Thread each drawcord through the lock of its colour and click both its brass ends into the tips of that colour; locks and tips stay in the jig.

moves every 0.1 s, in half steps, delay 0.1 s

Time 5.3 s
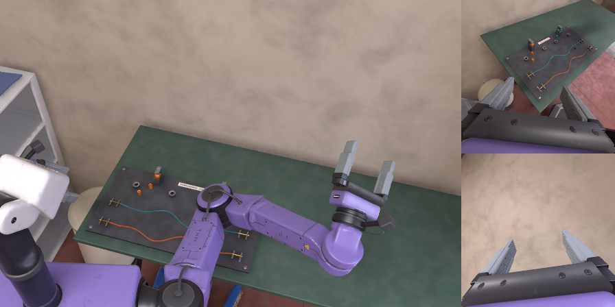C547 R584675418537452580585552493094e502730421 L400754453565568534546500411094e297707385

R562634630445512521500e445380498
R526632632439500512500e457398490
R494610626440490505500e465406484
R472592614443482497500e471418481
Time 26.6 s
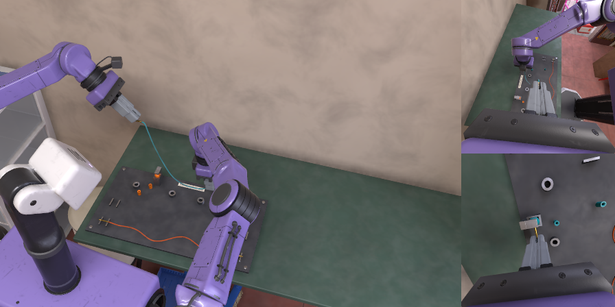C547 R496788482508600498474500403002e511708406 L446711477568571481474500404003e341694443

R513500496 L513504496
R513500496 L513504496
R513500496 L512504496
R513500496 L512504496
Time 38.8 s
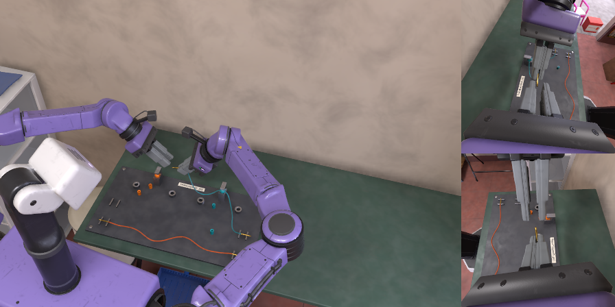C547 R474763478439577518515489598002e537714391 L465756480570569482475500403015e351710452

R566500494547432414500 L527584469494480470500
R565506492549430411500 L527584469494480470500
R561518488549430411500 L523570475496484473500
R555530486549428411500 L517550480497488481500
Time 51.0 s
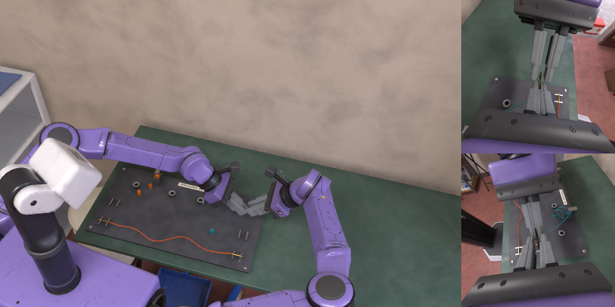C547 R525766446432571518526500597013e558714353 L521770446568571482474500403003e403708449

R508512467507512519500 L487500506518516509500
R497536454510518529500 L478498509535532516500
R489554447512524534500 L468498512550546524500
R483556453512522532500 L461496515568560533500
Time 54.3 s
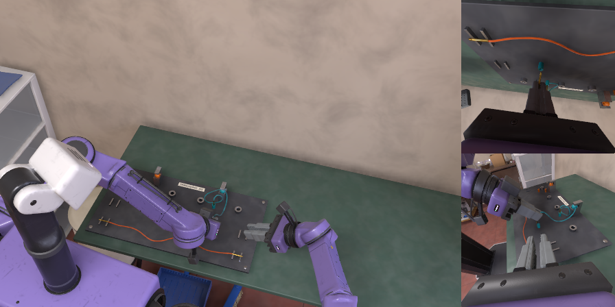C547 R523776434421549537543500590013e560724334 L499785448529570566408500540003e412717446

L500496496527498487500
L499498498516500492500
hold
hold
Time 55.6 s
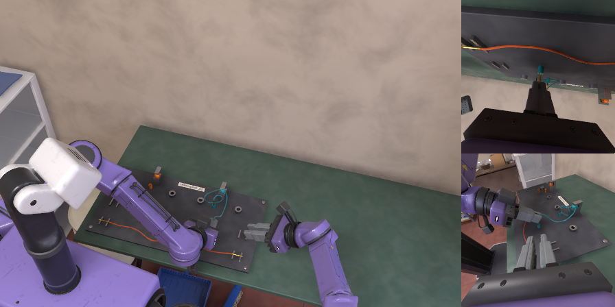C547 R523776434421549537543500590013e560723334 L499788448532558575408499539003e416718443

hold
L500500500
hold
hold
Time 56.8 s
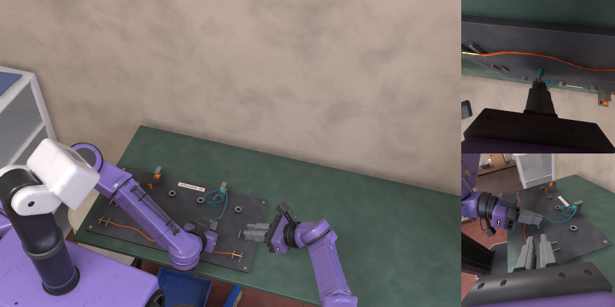C547 R523776434421549537543500590013e560723334 L499789447532556576408500539003e417719442

hold
hold
R503498510496494491500 L500510500496500502500
R504498516493488481500 L500502500498498501511
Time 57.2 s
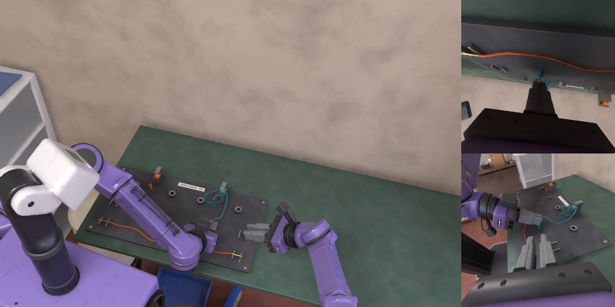C547 R523776434421549537543500590013e560723334 L499790448532556576408500539003e417719442

R502510526488480472500 L500500500500498500500
R502526526488476466500
R500544522488478468500 L497494495
R499554516491482473500 L495498489
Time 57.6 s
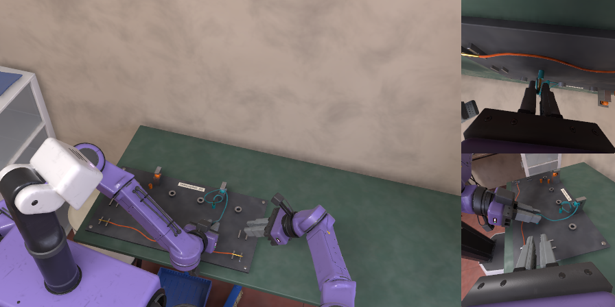C547 R524777437424559529536500593013e560721342 L499790448532556577408499539014e417718442

R500550509495490485500 L492498479
R500534504 L488498470
R501516502 L483490462499500498500
L477482458496498497500
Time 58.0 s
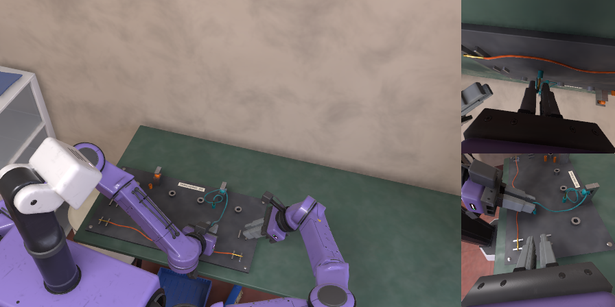C547 R524786439431570518526500597013e559720350 L498789445532556577408500539014e418717441

R500502500 L468468462491488487500
L460460473482474478500e477488516
L446452487471454461500
L436450501460438446500
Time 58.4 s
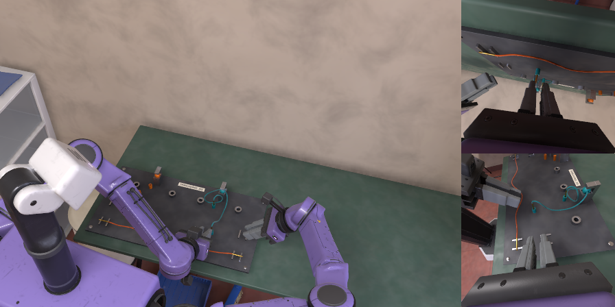C547 R524787439431570518526500597013e559720350 L493785438531557576406507533014e417714442

L423450512450424431500
L417454517446416424500
L415460518445408420500e393552551
L416468515448402423500
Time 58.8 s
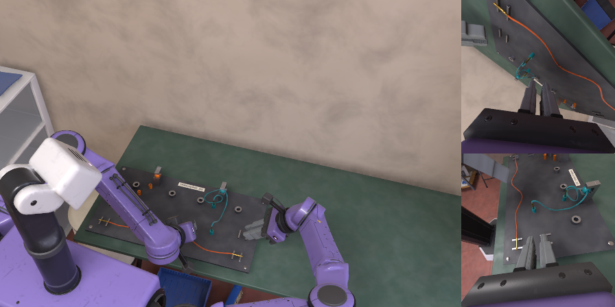C547 R524787439431570518526500597013e559720350 L481776439524567570411545488014e403716450

L418478514450398427500
L419488512453394432500
L422494510452390435500
L425496506454388438500e428572503
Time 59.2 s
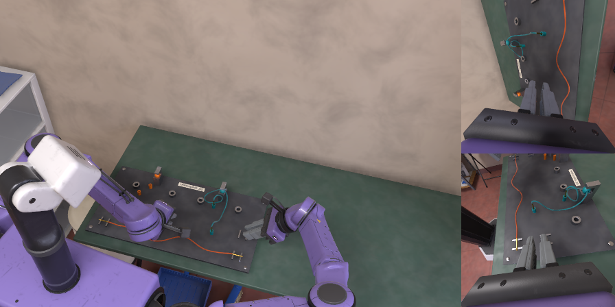C547 R524787439431570518526500597013e559719350 L467772441519578560462562431014e387726456

L428500507455384442500
L431502505460382446500
L434504506462380452500
L436508505465378457500e448538490
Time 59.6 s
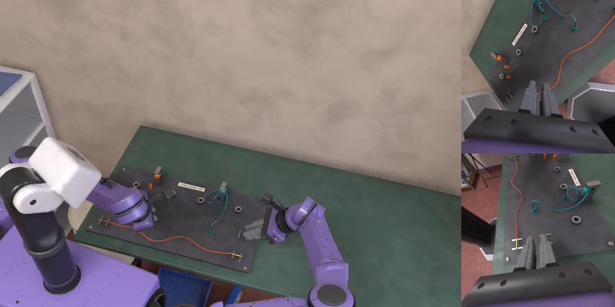C547 R524787439431570518526500597013e559720350 L455771442513586549527544414014e375738456

L436510507467374461500e447518493
L440512510467372465500e445508494
L442512513471372468500e445504492
L443516515472372471500e443508488
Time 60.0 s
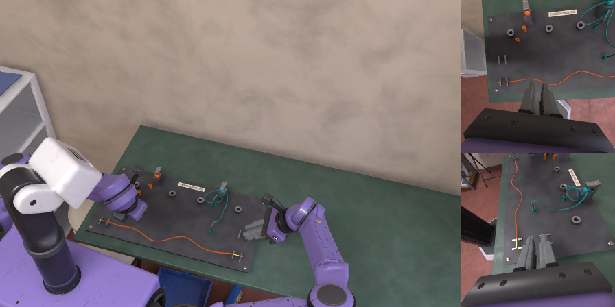C547 R524787439431570518526500597013e559720350 L443772443505594535591510461014e365743454

L443520520478370478500e445506487
L444526521479368484500e448510486
L443530524481368489500e452510484
L444534526483370493500e451512482
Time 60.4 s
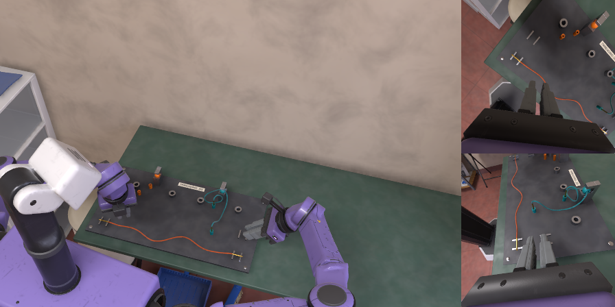C547 R524786439431570518526500597013e559720350 L435775445499597523596495526014e355745452

L445538525484384495500e450520476
L453542523487400496500e454522474
L463544516490428498500e463524476
L477542512495452498500
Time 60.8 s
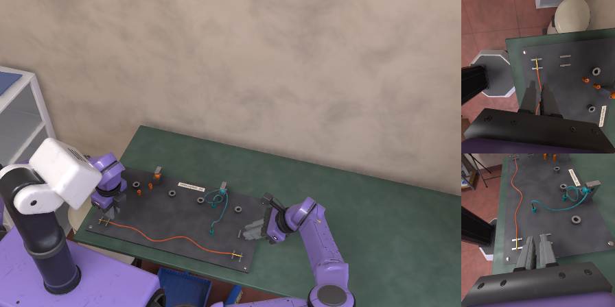C547 R524787439431570518526500597013e559720350 L424782450492599507546498589014e347748448

L487534506497476499500
L495526503
L498516501
hold
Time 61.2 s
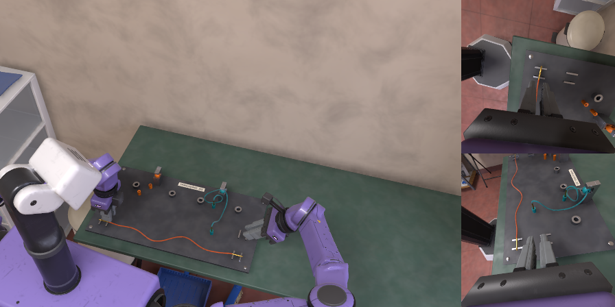C547 R524787439431570518526500597013e559720350 L421788452492600502526500597014e343751445

hold
L500500500500500500500
hold
R498500496
R491504487 L500508500
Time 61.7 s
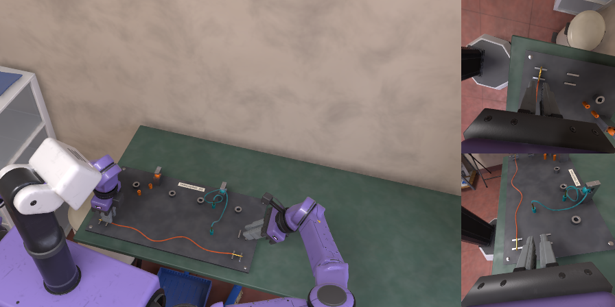C547 R524787439431570518526500597013e559720350 L421789452492600502526500597014e343752444

R484508472 L502520499
R473516451 L503532501500498500500
R465520435499500498500 L501538502
R464528437 L501532502
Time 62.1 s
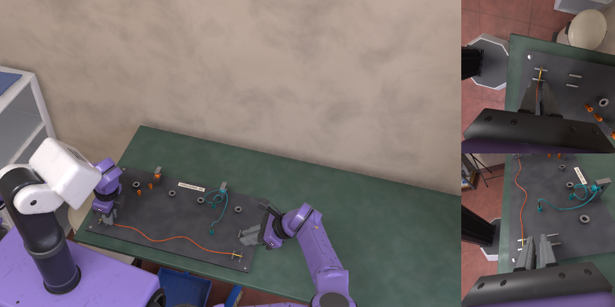C547 R521788434432571519526500597013e560721346 L421793452492600502525500597014e343753444

R472530453 L500520500
R485528474 L500510500
R495520489
hold
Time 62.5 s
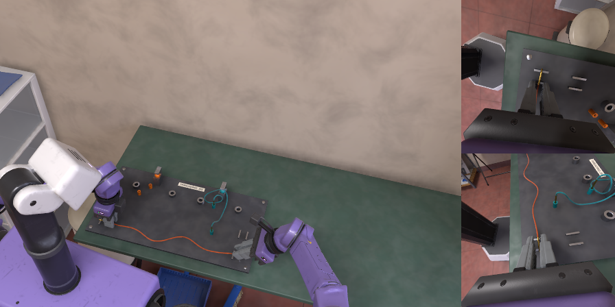C547 R516793426432571518526500597013e560722339 L421797452492600502525500597014e343755443

R500504500500500500486 L500500500500500500486
hold
hold
hold
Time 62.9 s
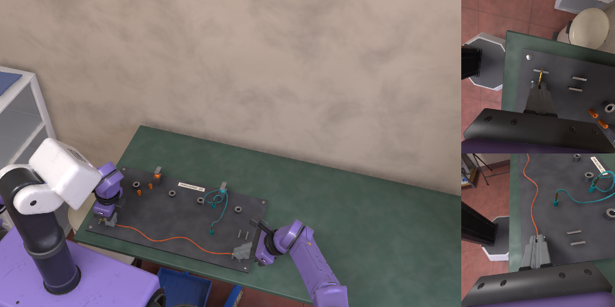C547 R516794426432571518526500597002e560723339 L421797452492600502525500597003e343755442

L500498500
R500494500 L500492500
R500484500 L500484500
R498464501 L502466499
R497442504 L504450500
R496412509 L511428504
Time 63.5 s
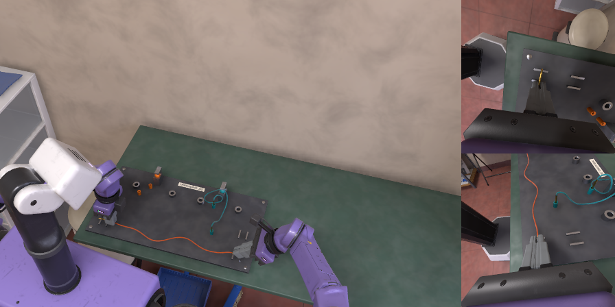C547 R516792426432571518526500597002e560722338 L421794452492600502525500597003e343754443

R496388515 L519416511
R499370525 L533412526e542440539
R499362538 L548420543500502500500e556436541
R502362553498498501500 L569438566e573444539
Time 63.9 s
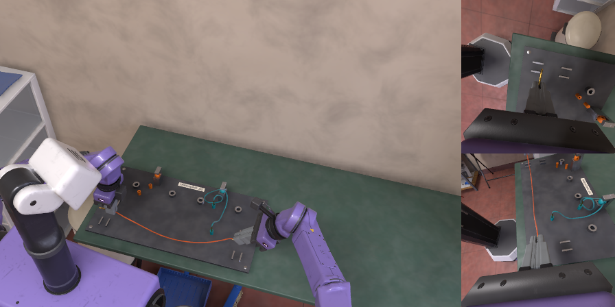C547 R516774429432571519526500596002e560719336 L424781454492600502525500597003e347747448

R502366566 L586454582e593458534
R502370575 L599472596
R499372579 L606484601
R492370578 L610502595
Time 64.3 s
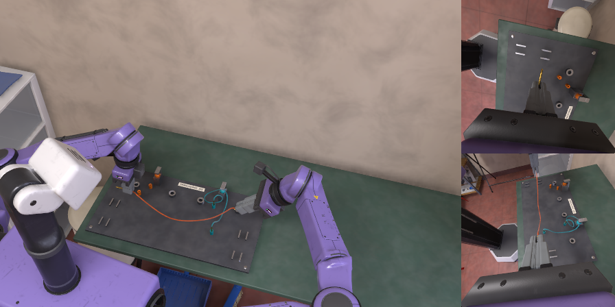C547 R516751439432571517525501597002e559711345 L438772467491600501526501597003e362738455

R482370576 L612518585
R470374571 L606538570
R463380565 L594556558
R460396554 L571566545
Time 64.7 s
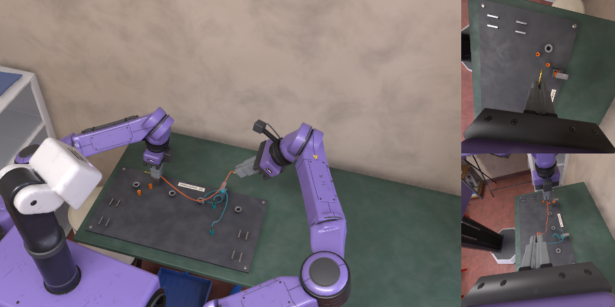C547 R514728452432571517525501597002e553701360 L456773482491600501525501597003e383735455

R461414544 L547568537
R469442531 L521560528
R477464521 L502548521
R485482510 L493532513
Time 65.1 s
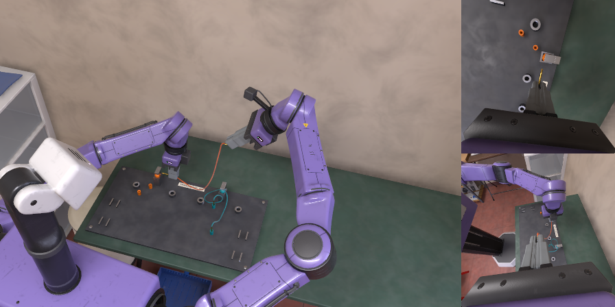C547 R507713460432571517525501597002e546694369 L466784489491600502525501597003e396738452

R489492505 L490518507
hold
hold
hold
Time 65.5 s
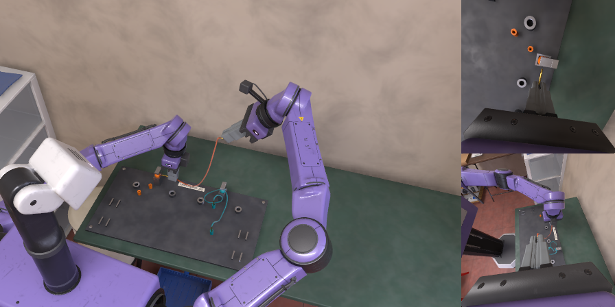C547 R505710462432571517525501597002e545693371 L465788491492600502526500597003e395741452

hold
hold
hold
hold
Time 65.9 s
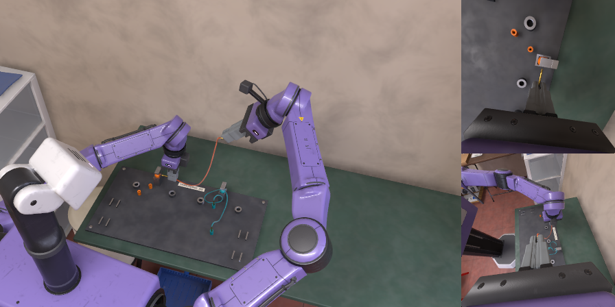C547 R505710462432571517525501597002e545693371 L465788491492600502526500597003e395741452

hold
hold
hold
hold
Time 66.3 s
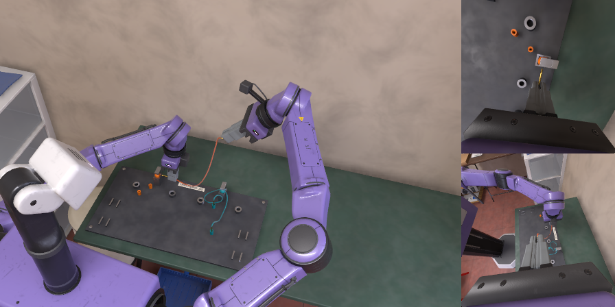C547 R505710462432571517525501597002e545693371 L465788491492600502526500597003e395741452

hold
hold
L497500499
R496500500
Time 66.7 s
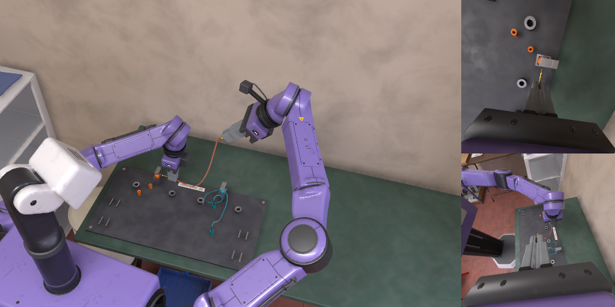C547 R505710462432571517525501597002e545693371 L465788491492600502526500597003e395741452

R492502502 L493502499
R487502502 L489502501
R488504504 L487500502
R486504503 L487500504
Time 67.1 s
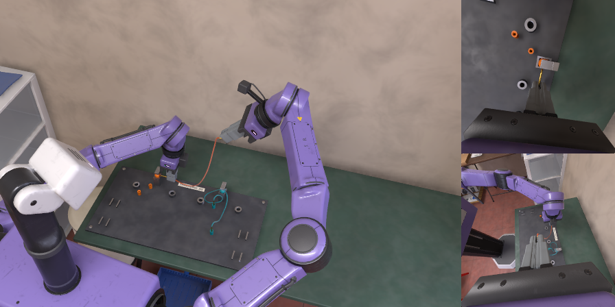C547 R504711462432571518525501597002e545693371 L464789491492600502526500597003e394741452

R487504504 L487498504
R486504503 L487500504
R487504504 L486500503
R486504503 L486500503
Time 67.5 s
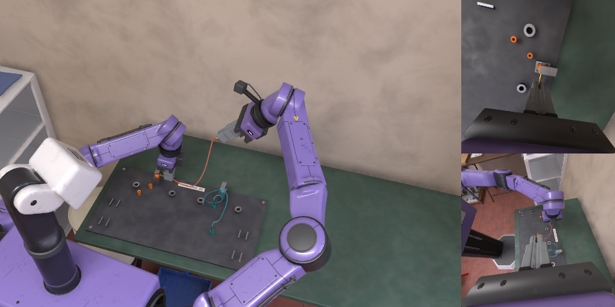C547 R502711463432571517525501597002e545693372 L462789491492600502526500597003e392741452

R486504503 L486500503
R487502502 L488498504
R488502504 L487498504
R488502504 L487498504
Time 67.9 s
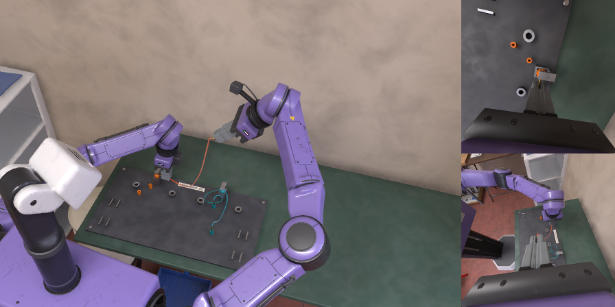C547 R499712463432571517525501597002e544693372 L459789492492600502526500597003e389742453

R490502503 L490500503
hold
hold
hold
